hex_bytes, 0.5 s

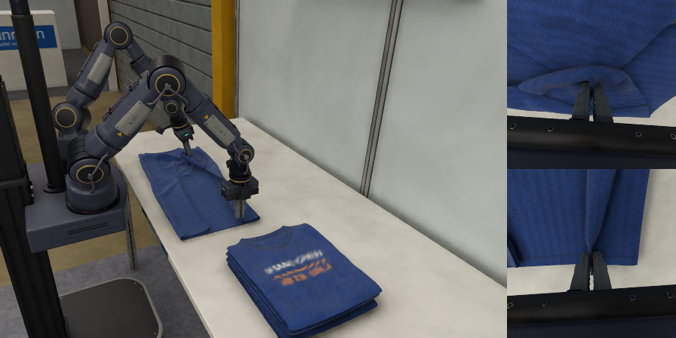R -26 699 1090, 0 100 0, 88 0 48, 5. L -255 679 1529, 21 97 12, -48 0 88, 4. Base. Camera 733, 1 44 90, 100 -3 0

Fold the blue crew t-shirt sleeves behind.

7FE7F0821800800800F4E8607F98017FC8237FFF66800800800
